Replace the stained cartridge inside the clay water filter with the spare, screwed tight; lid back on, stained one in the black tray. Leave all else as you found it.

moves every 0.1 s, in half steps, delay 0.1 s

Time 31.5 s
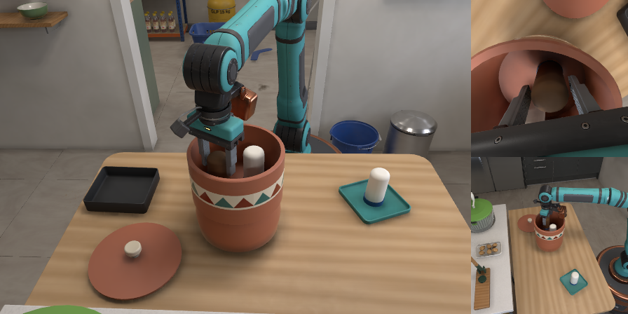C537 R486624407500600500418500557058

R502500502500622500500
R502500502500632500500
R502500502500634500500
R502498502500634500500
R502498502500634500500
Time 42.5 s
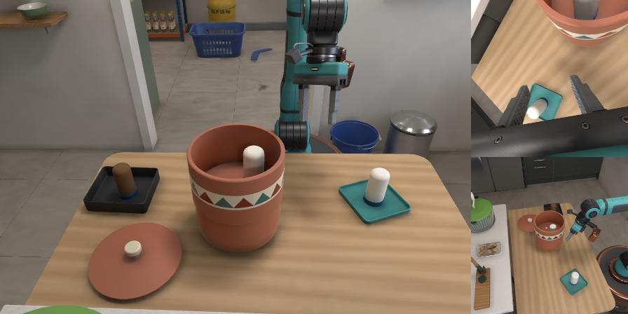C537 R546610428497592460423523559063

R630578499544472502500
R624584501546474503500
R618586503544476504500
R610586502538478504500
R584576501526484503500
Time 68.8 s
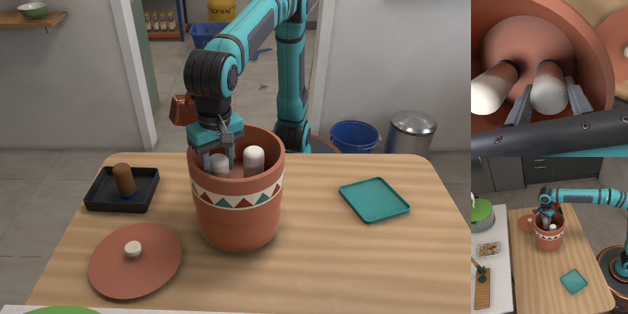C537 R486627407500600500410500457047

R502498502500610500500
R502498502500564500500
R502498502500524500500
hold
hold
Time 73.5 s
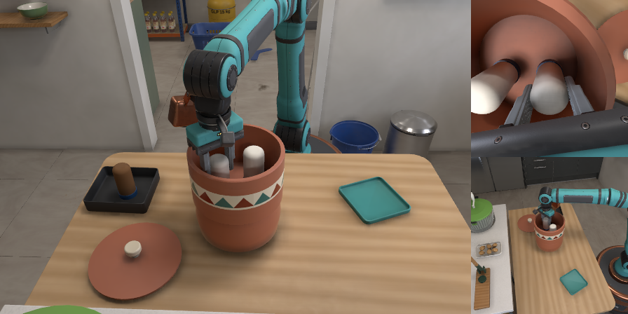C537 R486627407500600500413500450047

R502498504500540500500
hold
hold
hold
R502498504500506500513
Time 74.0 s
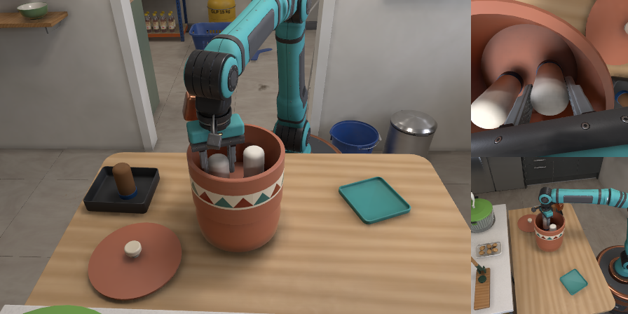C537 R486627407500600500404500473047

hold
hold
hold
hold
hold
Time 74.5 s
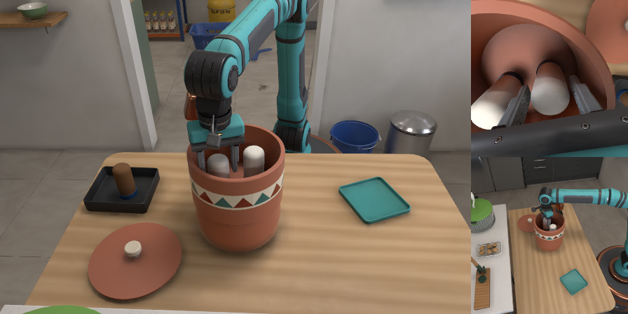C537 R486627407500600500403500476060

R502466502
R500430502
R492392498496498500500
R477376491492490502503
R447384477482468509500
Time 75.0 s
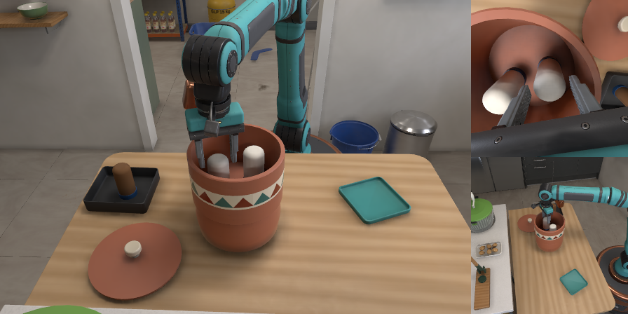C537 R486617407500600500403500476060

R416404463471440516500
R395442452465414524500
R387472450468400532503
R387498450470394542500
R389510452475392547500
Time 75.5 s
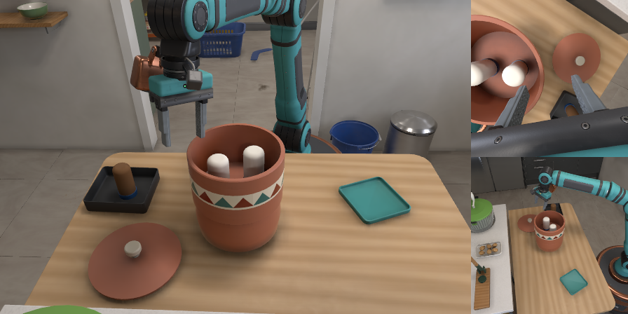C537 R468599399493598479425481437066

R391526456481392551500
R397542458489394551504
R410566461499392550500
R424582468505392550500
R443596477509392550500
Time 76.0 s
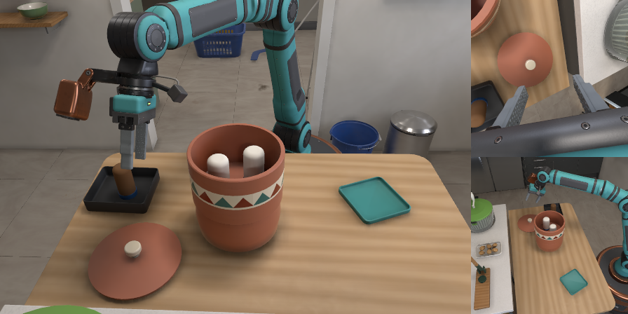C537 R445606388487590458505459409070

R457604484509392550504
R475608491509392550500
R486614495509394548500
R496620500506402544500
R500622502504418538500
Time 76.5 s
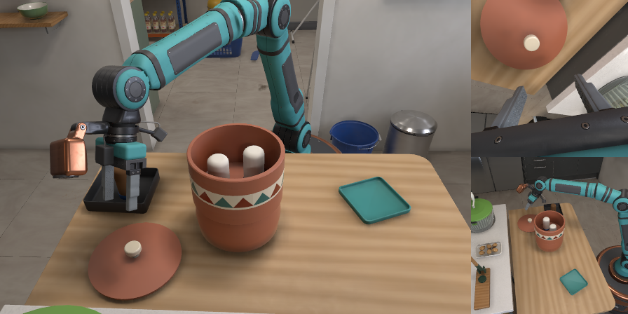C537 R436630384490589455583482447074

R502606502501444526500
R502580502501470514500
R502544502
hold
R502500502500500500500
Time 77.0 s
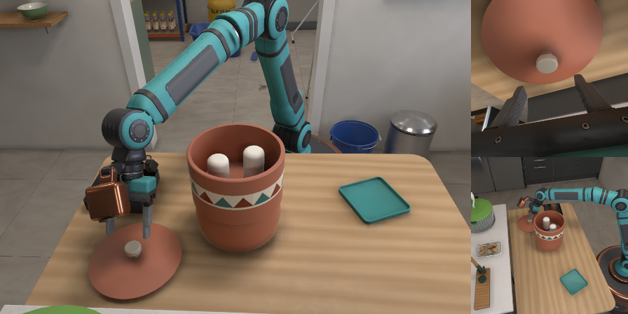C537 R435652384493588453599500485074

hold
hold
R500522500500500500490
R500546496
R500566494
R502564494
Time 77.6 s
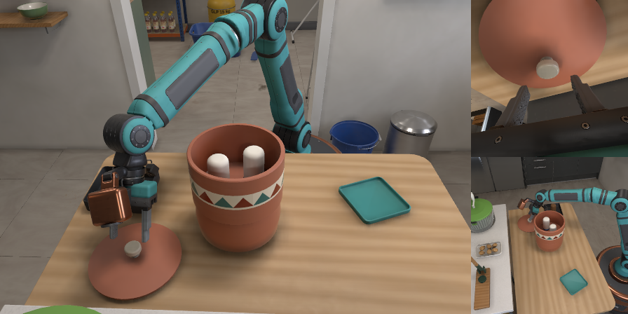C537 R435656383493588453599500485064

R502542498
R502520498
hold
hold
R500498502500500500460
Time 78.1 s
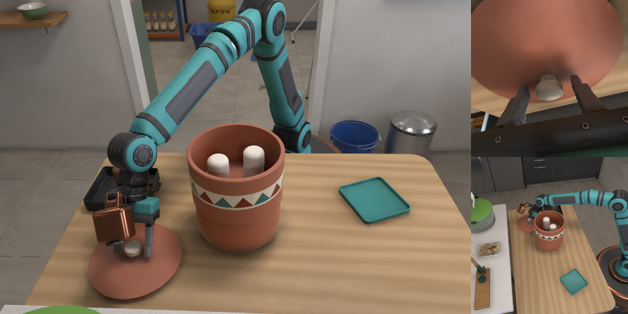C537 R435665382493588453599500485064

R500498502500500500460
R502498502500500500460
R502496502500500500490
R502496502500500500490
R502496502500500500490
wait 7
R500494500
hold
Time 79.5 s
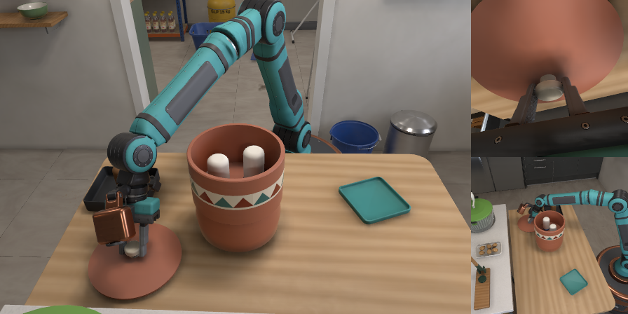C537 R435665382493588453599500485037

hold
hold
hold
R502466504
R504434504
R508396506
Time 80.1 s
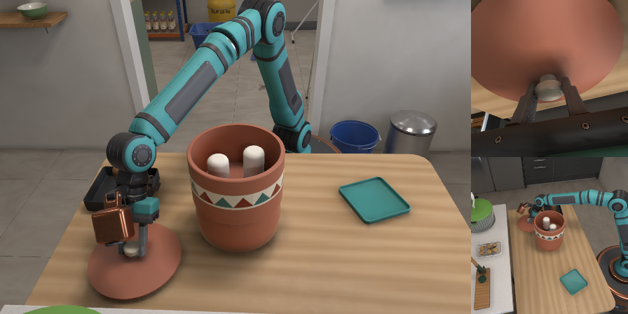C537 R435663382493588453599500485037

R510374507498502502500
R512364507498504502500
R512362507
R512366507500506500500
R512368507500506500500
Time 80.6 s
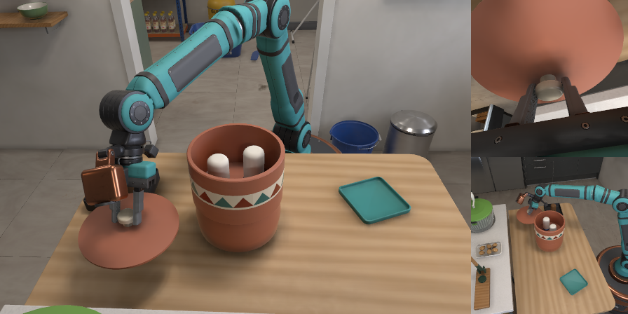C537 R437637383492588453599500483037

R512366507498508500500
R514368507498506500500
R521370511498506500500
R533376516500506500500
R557394525500508500500
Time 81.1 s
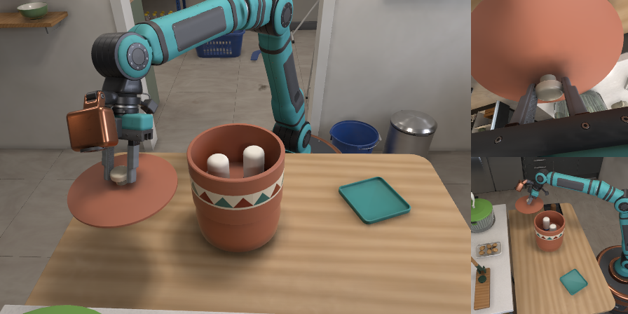C537 R440609384490588454597500478037

R582418535498508502500
R605450546498506502500
R615474552498506500500
R617492554500506500500
R617502554500506498500
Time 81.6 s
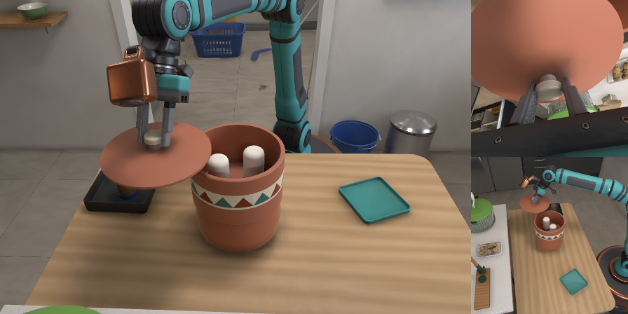C537 R460596393486588454596500472037

R617508554500506500500
R619510553500506500500
R617512552
R611514550500504500500
R586518539
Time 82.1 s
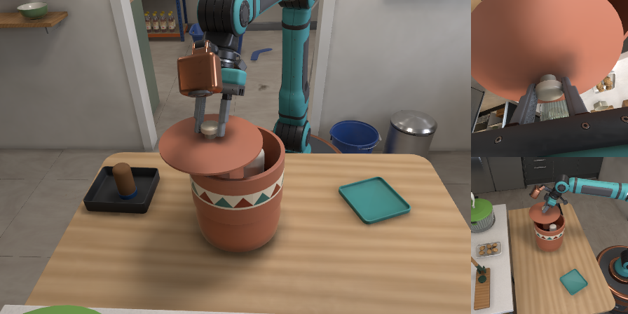C537 R485599404484588455595501468037

R560518527
R529512514
R512504507
hold
hold
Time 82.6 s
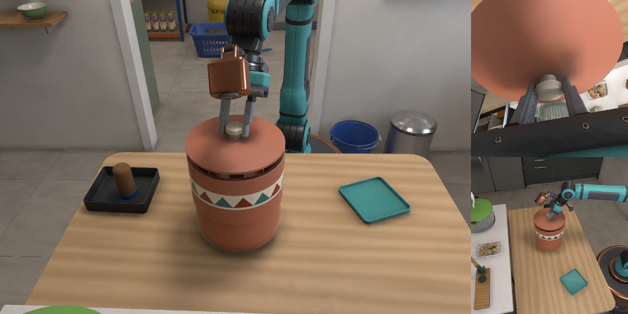C537 R495603409484588455594500467037

R502504504
R502514504
R502522504
R502520502
R502512502
hold
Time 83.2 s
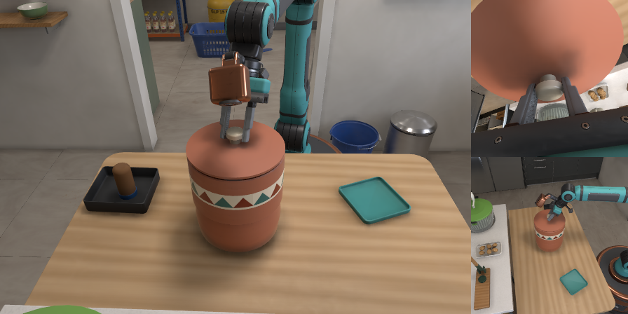C537 R495607409484588455594500467037

R502498504
hold
hold
R502500502500500500533
hold
hold
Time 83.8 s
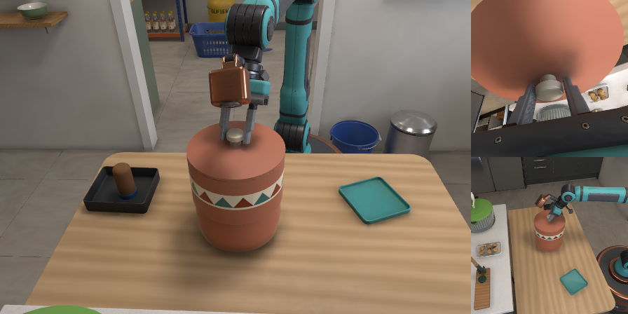C537 R495608409484588455594500467052

hold
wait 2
R502482508
R507456518
R512424531
R516400541
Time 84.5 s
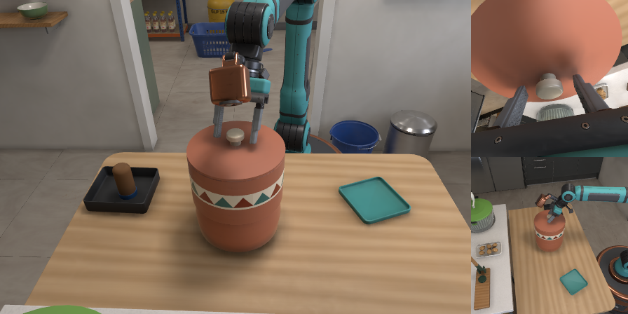C537 R496606410484588455594500467070

R516398543
R514412535
R509442524
R505470512
hold
